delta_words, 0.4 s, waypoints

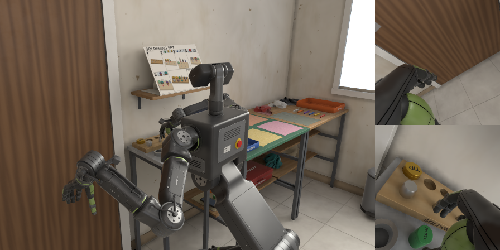R -130 638 1682, -7 99 12, -55 -14 82, 62, tips 16 8 124, 24 85 125, 6 85 125, -10 40 66, -22 39 60. L -360 587 905, 0 100 0, 75 0 -67, 96, tips 15 12 123, 21 -106 124, 4 -106 125, -13 -107 122, -28 -104 102. Base. Camera 711, 0 31 95, 100 0 0

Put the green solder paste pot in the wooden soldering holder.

R down 3 away 1 tipaway 0 close 5t500504500i500498500m500499500r500500500l500500500 L right 0 tipaway 0 B500500500
